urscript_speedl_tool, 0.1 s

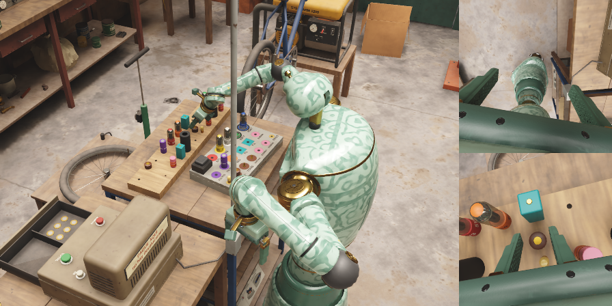R -161 1313 1806, -49 84 23, 43 1 90, 42. L 42 1056 882, 0 100 1, -72 0 69, 110. Base. Camera 1390, 0 64 77, 100 0 0

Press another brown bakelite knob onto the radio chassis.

speedl(in_tool([-0.060, -0.003, 0.071, 0.00, 0.00, 0.00]), a=5) # right
rq_move(158) # right
speedl(in_tool([0.000, 0.000, 0.000, 0.00, 0.00, 0.00]), a=5) # left
rq_move(0) # left
set_base([0.000, 0.000, 0.00])
